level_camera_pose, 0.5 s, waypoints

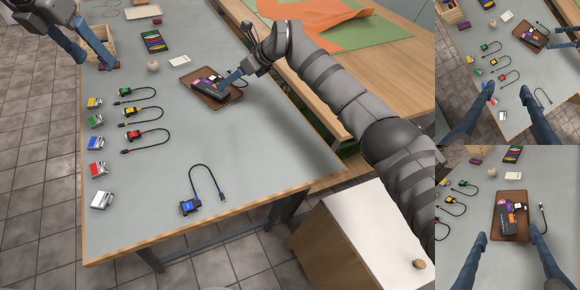R 47 485 665, -48 77 43, 65 -2 76, 100. L -266 284 460, 12 93 35, 94 0 -33, 60. Camera 600, 0 79 62, 100 0 0
R512621416452577543565498576100 L434571365512593535594500467060

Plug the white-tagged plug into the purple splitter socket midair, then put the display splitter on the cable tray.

R514615415451576542565499576100
